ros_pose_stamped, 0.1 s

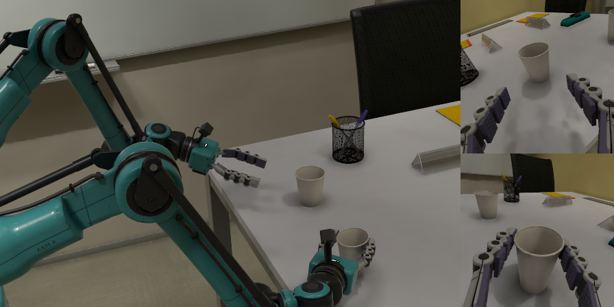R 786 -52 822, 65 75 -13, 74 -66 -10, 62. L 711 301 827, 83 -47 -31, -50 -87 0, 85. Camera 220 -1195 1679, 24 86 -45, 95 -31 -7
right_pose: {position: {x: 0.7856, y: -0.0517, z: 0.8219}, orientation: {x: -0.698, y: -0.277, z: -0.586, w: 0.303}}
right_gripper: {position: 0.0621}
left_pose: {position: {x: 0.7106, y: 0.3011, z: 0.8265}, orientation: {x: 0.781, y: -0.209, z: 0.568, w: 0.150}}
left_gripper: {position: 0.0847}

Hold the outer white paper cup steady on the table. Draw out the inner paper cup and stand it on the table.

right_pose: {position: {x: 0.7855, y: -0.0514, z: 0.8190}, orientation: {x: -0.704, y: -0.267, z: -0.578, w: 0.314}}
right_gripper: {position: 0.0617}
left_pose: {position: {x: 0.7106, y: 0.3011, z: 0.8264}, orientation: {x: 0.781, y: -0.209, z: 0.568, w: 0.150}}
